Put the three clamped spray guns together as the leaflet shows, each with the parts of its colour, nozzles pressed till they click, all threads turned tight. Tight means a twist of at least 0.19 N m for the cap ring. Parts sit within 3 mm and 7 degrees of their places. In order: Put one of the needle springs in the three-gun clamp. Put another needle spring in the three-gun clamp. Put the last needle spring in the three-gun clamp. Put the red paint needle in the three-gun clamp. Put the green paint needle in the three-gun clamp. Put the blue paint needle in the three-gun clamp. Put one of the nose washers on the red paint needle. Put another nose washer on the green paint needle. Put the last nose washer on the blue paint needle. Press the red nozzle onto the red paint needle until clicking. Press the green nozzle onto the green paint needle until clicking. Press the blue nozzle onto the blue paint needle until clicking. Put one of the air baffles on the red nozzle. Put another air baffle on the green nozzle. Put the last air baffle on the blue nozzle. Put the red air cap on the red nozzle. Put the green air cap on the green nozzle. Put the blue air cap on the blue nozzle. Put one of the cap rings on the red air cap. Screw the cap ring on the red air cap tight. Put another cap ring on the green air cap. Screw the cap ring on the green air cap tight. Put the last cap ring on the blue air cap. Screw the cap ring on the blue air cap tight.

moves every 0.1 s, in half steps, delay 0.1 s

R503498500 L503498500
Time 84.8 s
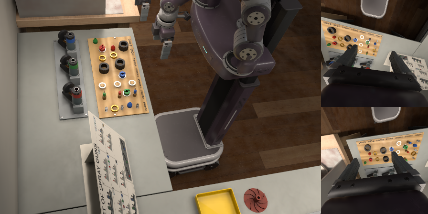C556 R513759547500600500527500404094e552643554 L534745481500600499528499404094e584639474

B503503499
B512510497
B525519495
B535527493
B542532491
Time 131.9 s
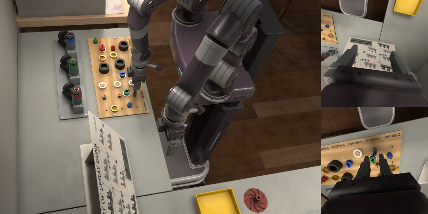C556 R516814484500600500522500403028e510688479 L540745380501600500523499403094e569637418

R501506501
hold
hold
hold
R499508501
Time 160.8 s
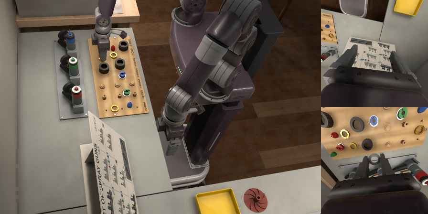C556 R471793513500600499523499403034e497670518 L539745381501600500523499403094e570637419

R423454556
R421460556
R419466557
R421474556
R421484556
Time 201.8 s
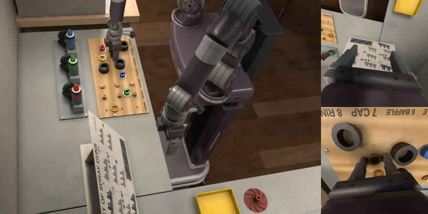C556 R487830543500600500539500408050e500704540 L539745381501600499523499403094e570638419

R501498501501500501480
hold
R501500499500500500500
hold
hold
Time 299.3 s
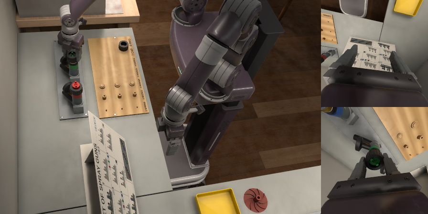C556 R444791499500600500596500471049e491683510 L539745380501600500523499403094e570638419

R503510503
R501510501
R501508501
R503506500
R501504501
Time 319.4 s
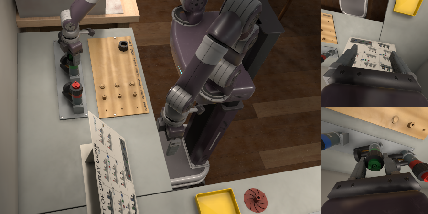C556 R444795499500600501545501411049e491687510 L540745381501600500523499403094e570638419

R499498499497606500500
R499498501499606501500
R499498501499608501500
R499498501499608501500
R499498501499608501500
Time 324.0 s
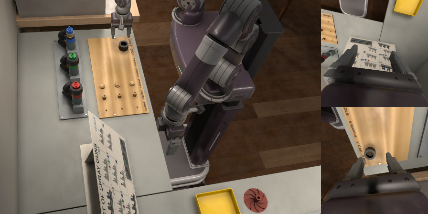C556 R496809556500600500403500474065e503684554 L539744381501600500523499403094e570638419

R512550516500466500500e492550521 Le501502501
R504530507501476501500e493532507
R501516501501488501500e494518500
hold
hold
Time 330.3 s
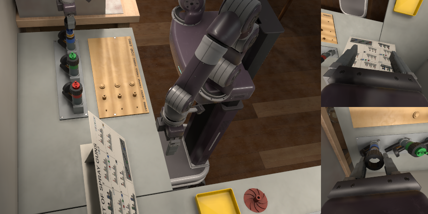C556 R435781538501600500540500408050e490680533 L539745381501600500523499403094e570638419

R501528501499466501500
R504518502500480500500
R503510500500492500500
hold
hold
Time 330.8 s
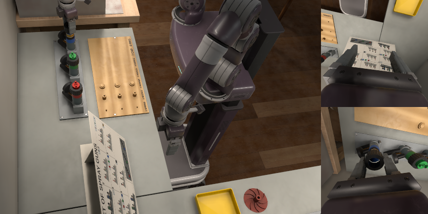C556 R435786537500600500555500416050e488683533 L539745381501600499523499403094e570638419

hold
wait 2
R501502501
R501506501
R501508501
R501508501
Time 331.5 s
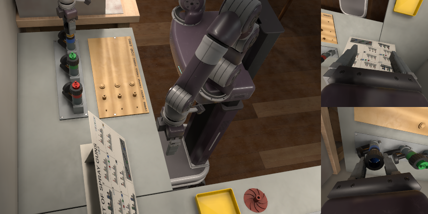C556 R435787538500600500554500416050e488684533 L539745381501600499523499403094e570638419

R501510501
R501510501
R503508500
R503508500
R503510500
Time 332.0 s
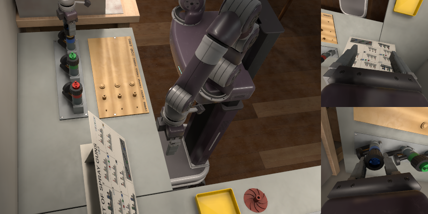C556 R435790538500600500554500416050e487686534 L539745381501600499523499403094e570638419

R503510500
R503510500
R500510500
R500508500
R503506500
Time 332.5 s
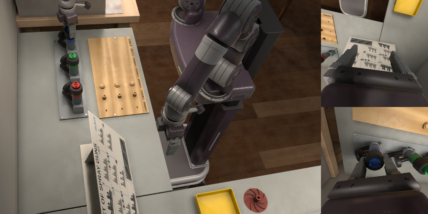C556 R435793538500600500554500416050e487689534 L539745381501600499523499403094e570638419

R503504500
R503496500
hold
hold
hold
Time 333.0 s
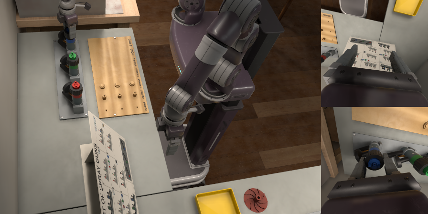C556 R435794538500600500554500416050e487689534 L539745381501600499523499403094e570638419

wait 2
R501496501501544501500
R501496501501588501500
R501496501500602500500
R501496501500604500500
R501496501500606500500
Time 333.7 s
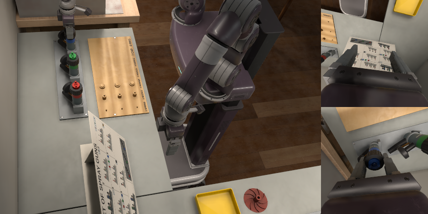C556 R435794538500600500497500400050e487689534 L539745381501600500523499403094e570638419

R501496501500604500500
R501496501500604500500
R501496501500604500500
R501496501500606500500
R501496501500604500500
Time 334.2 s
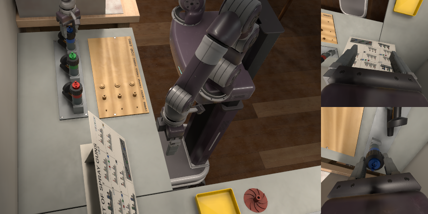C556 R435794538500600500416500446050e487689533 L539745381501600500523499403094e570638419

R501496501499604499500
R501496501499604499500
R501496501500606500500
R501496501500606500500
R501496501500604500500
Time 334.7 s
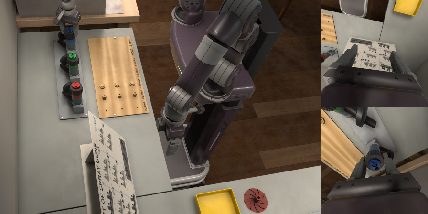C556 R435794538500600500408500540050e487689533 L539745381501600500523499403094e570638419

R501496501500604500500
R501496501500604500500
R501496501500596500500
R501496501500560500500
R501496501500522500500
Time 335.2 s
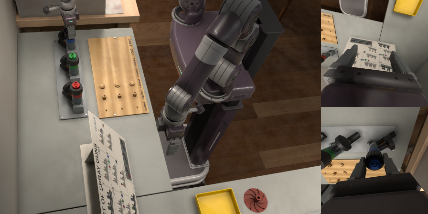C556 R435794538500600501475499597050e487689533 L539745381501600500523499403094e570638419

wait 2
R503498500
hold
R503498500500500500500
hold
R503498500500496500512
R501496501500462500500
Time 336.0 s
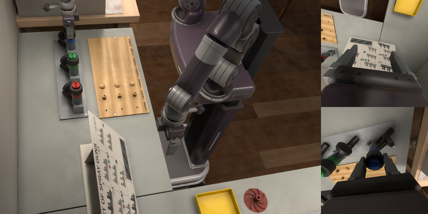C556 R435794538500600501478499598055e487689533 L539745381501600499523499403094e570638419

R501496501499420499500
R501496499500396500500
R501498499500390500500
R503498500500388500500
R503498500500390500500
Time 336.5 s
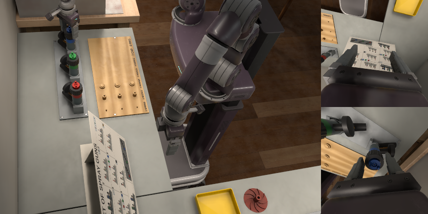C556 R435794538500600501410500544062e487689533 L539745381501600499523499403094e570638419

R503498500500390500500
R503498500500388500500
R501498501500390500500
R501498501500390500500
R503498500500388500500
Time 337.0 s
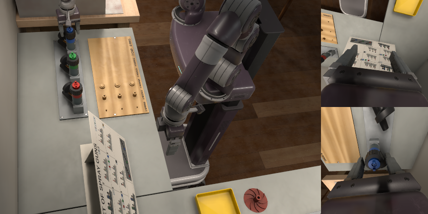C556 R435794538500600500416500445062e487689533 L539745381501600499523499403094e570638419

R503498500500388500500
R503498500500390500500
R501498501500390500500
R501498501500388500500
R503498500500390500500
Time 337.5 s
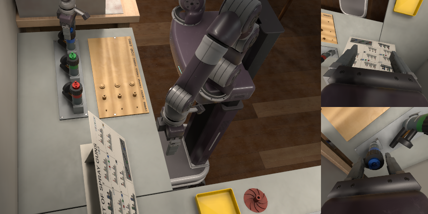C556 R435794538500600500504500400062e487690533 L539745381501600499523499403094e570638419

R503498500500388500500
R503498500500390500500
R501498501500390500500
R501498501501388501500
R503498500501390501500
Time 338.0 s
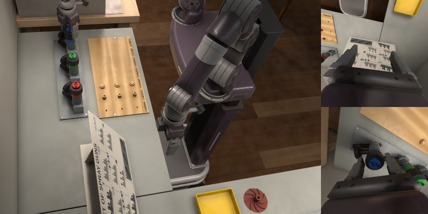C556 R435794538500600500588500453062e487690533 L539745381501600499523499403094e570638419

R503498500500390500500
R501498501500390500500
R501498501500394500483
R503498500500464500500
R501498499500552500500
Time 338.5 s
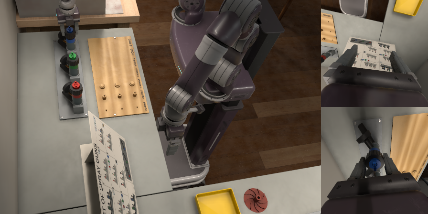C556 R435794538500600500595500532050e487690533 L539745381501600499523499403094e570638419

R503498500500600500500
R501498499500612500500
R501498499500612500500
R501498499500610500500
R501498499500610500500
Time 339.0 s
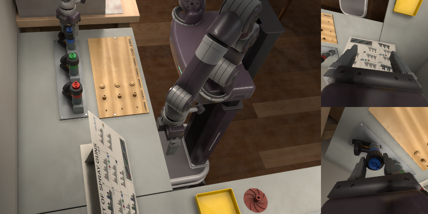C556 R435794538500600500579500439050e487690533 L539744381501600499523499403094e570638419

R500498500500612500500
R500498500500612500500
R500498500500612500500
R500498500500612500500
R500498500500610500500
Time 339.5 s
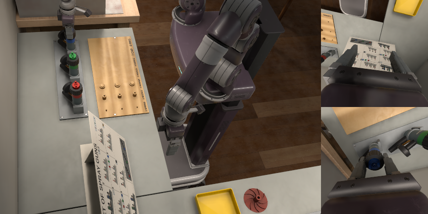C556 R435794538500600500488500401050e487690533 L539745381501600500523499403094e570638419

R500498500500610500500
R499498501500612500500
R499498501500612500500
R500498503500610500500
R500498503500610500500
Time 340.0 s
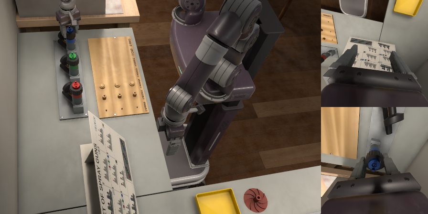C556 R435794537500600500409500459050e487690533 L539745380501600500523499403094e570638419

R500498503500612500500
R500498503500612500500
R500498503500612500500
R503498503500612500500
R503498503500610500500
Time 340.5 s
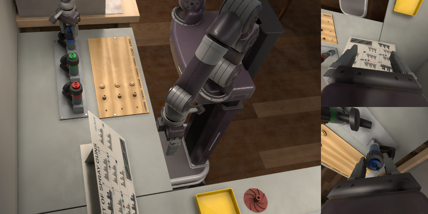C556 R435794537500600500418500558050e487690533 L539745381501600500523499403094e570638419

R503498503500610500500
R503498503500608500500
R503496503500574500500
R504496502500532500500
hold
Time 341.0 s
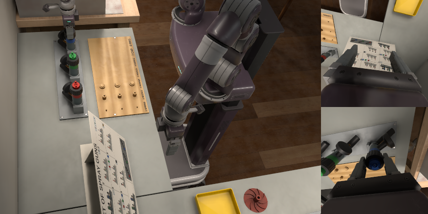C556 R435794538500600500479500598050e487690533 L539745381501600500523499403094e570638419

hold
R503496500500454500512
R503496500500410500500
R503498500500392500500
R503498500500392500500
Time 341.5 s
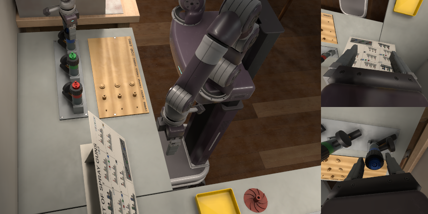C556 R435794538500600500433500575062e487690533 L540744381501600499523499403094e570638419

R503498500500394500500
R501498501500394500500
R503500500500392500500
R503498500500392500500
R503498500500392500500
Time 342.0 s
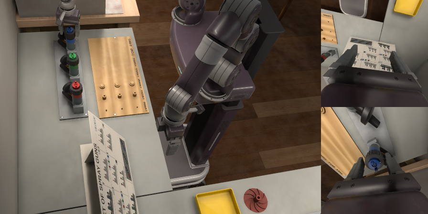C556 R435794538500600500401500484062e487690533 L539745381501600499523499403094e570638419

R503498500500394500500
R503498500500394500500
R501498501500394500500
R501498501500394500500
R503498500500394500500
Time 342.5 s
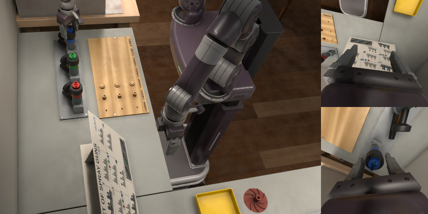C556 R435794538500600500459500409062e487690533 L539745381501600499523499403094e570638419

R503498500500394500500
R503498500500392500500
R503498500500392500500
R501498501500394500500
R501498501500394500500
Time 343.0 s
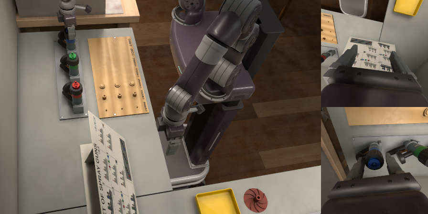C556 R435794538500600500554500416062e487690533 L539745381501600499523499403094e570638419

R503498500501392501500
R503498500501392501500
R503498500500392500500
R501498501500394500500
R501500501500394500500
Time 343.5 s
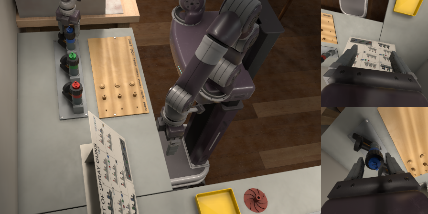C556 R435794538500600500600500500062e487690533 L539745381501600500523499403094e570638419

R503500500500394500500
R501498499500394500500
R501496499501394501500
R501498501500400503500
R501498501499436501500
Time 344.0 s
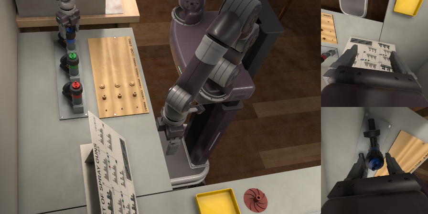C556 R435794538500600500556500583062e487690533 L539745381501600500523499403094e570638419

hold
hold
R503498500500500500500
hold
hold
R503498500500544500483
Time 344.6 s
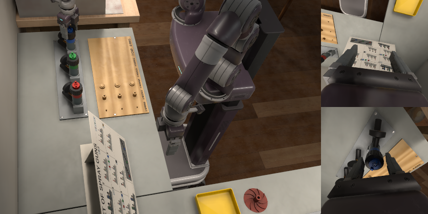C556 R435794538500600500547500588062e487690533 L539745381501600499523499403094e570638419

R503498500500590500500
R503498500500606500500
R503498500500606500500
R503498500500608500495
R503498500500606500500
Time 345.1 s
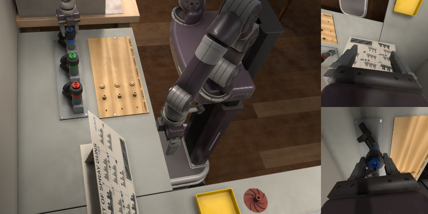C556 R435794538500600500599500516050e487690533 L539745381501600499523499403094e570638419

R503498500500606500500
R503498500500608500500
R503498500499606499500
R503498500499606499500
R503498500500608500500
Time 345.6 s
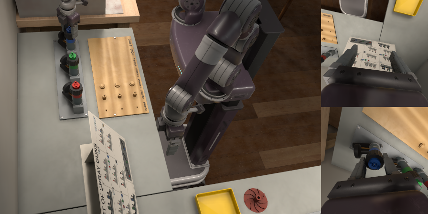C556 R435794538500600501568500426050e487690533 L539745381501600500523499403094e570638419

R501498501500608500500
R501498501499606501500
R501498501499608501500
R501498501500608500500
R501498501499606501500
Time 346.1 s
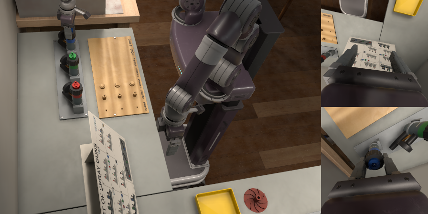C556 R435794538500600501474501403050e487690533 L539745380501600500523499403094e570638419

R501498501499608501500
R501498501499608501500
R501498501499606501500
R501498501499606501500
R501498501499608501500
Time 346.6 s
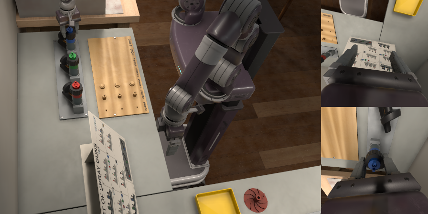C556 R435794537500600501405501469050e487690533 L539745380501600500523499403094e570638419

R501498501499608501500
R501498501499606501500
R501498501499608501500
R501498501500608500500
R501498501500606500500
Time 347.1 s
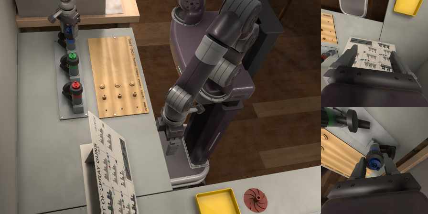C556 R435794537500600500422500563050e487691533 L539745381501600500523499403094e570638419

R501498501500608500500
R501498501500600500500
R501498501500562500500
hold
hold
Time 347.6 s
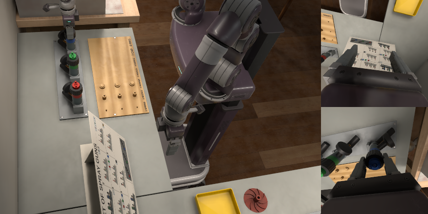C556 R435794538500600500479500598050e487691533 L539745381501600500523499403094e570638419

hold
R503498500500456500512
R503498500500410500500
R503498500500392500500
R503498500500392500500
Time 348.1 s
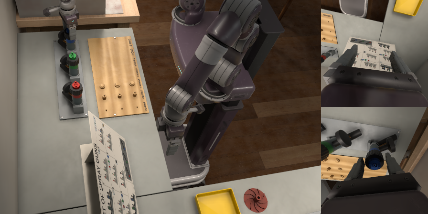C556 R435794538500600500433500574062e487691533 L539745381501600499523499403094e570638419

R503498500500390500500
R503498500500390500500
R503498500500392500500e494494500 Le499502499
R503498500499390501500
R503498500499392501500
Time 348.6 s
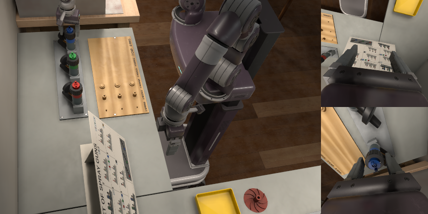C556 R435794537500600500402500482062e486690533 L539745381501600500523499403094e570638419

R501498501500390500500
R503498500500390500500
R503498500500392500500
R503498500501392501500
R501498501501392501500
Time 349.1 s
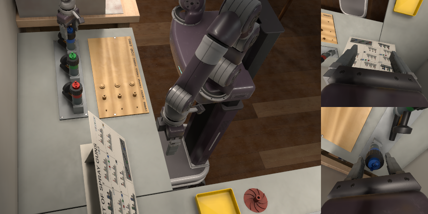C556 R435794538500600500464500407062e487690533 L539745381501600499523499403094e570638419

R501498501500390500500
R503498500500392500500
R503498500500392500500
R501498501500392500500
R501498501500392500500
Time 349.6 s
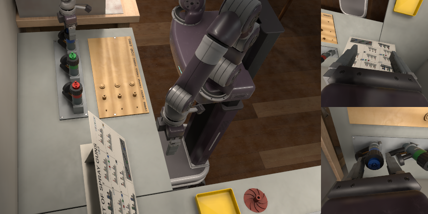C556 R435794538500600500560500420062e487690533 L539745381501600499523499403094e570638419

R503498500501390501500
R503498500501392501500
R501498501500392500500
R500498500500390500500
R500498500500390500500
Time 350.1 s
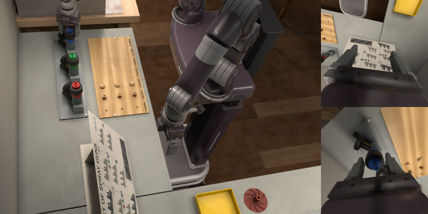C556 R435794538500600500600500509062e487690533 L539745381501600499523499403094e570638419

R503498500500392500500
R503498500500392500500
R503498500500392500500
R503498500499398501500
R503498500499436501500
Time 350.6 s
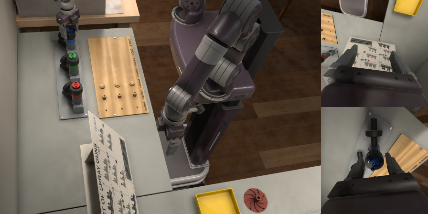C556 R435794538500600500546500589062e487690533 L539745381501600499523499403094e570638419

R501498501501478501500
hold
R501498499
R501498499500508500483
R503498500500544500500
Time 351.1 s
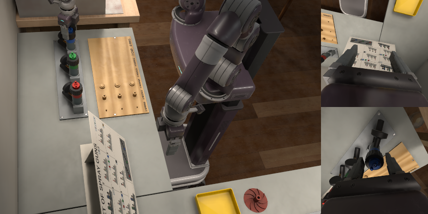C556 R435794538500600501539499592057e487690533 L539745381501600499523499403094e570638419

R503498500500584500500
R503498500499602501500
R503498500499606501500
R503498500500608500494
R503498500500608500500
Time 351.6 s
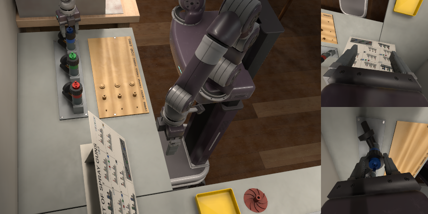C556 R435794538500600501596500527050e487690533 L539745381501600499523499403094e570638419

R503498500499606501500
R503498500499606501500
R503498500500606500500
R503498500500608500500
R503498500499608501500
